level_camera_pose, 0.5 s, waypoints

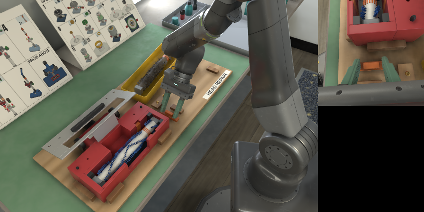R 13 700 610, -34 82 -46, -81 0 59, 43. Base. Camera 1600, -3 74 67, 100 3 0
R503675403466582454419500559043 B500500500

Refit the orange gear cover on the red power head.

R503675403466582454419500559000
